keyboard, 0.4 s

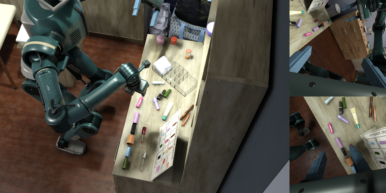R -19 1462 907, 13 96 23, 88 0 -47, 50. L 9 1395 1240, -26 41 -87, -65 -74 -16, 110. Base. Camera 1722, 1 86 52, 100 -1 0

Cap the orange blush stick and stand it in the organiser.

L> d15 f48 w50 i17 e11 l21
